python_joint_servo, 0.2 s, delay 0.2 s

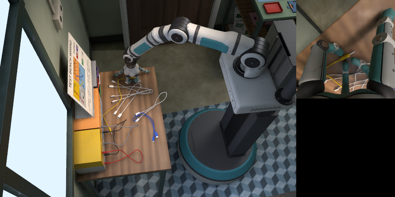R joints 26 81 62 0 37 -118, 625 -279 781, 0 0 -100, -3 100 0, 29, tips 0 -22 133, 108 -35 133, 13 18 132, -13 18 132, -111 -36 131. Torso joints 849. Base. Camera 628 781 2360, -5 -49 -87, -99 11 0
arm.servo_j([0.460, 1.412, 1.082, 0.003, 0.649, -2.058])
arm.gripper.move(0.029)
arm.move_thumb(0.000, -0.022, 0.133)
arm.move_index(0.108, -0.035, 0.133)
arm.move_middle(0.013, 0.018, 0.132)
arm.move_ring(-0.013, 0.018, 0.132)
arm.move_little(-0.111, -0.036, 0.131)
torso.move(0.849)
base.move(0.000, 0.000, 0.000)

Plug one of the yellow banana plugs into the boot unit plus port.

arm.servo_j([0.459, 1.418, 1.075, 0.003, 0.648, -2.058])
arm.gripper.move(0.022)
arm.move_thumb(0.000, -0.017, 0.133)
arm.move_index(0.112, -0.036, 0.129)
arm.move_middle(0.010, 0.014, 0.132)
arm.move_ring(-0.010, 0.014, 0.132)
arm.move_little(-0.113, -0.037, 0.129)
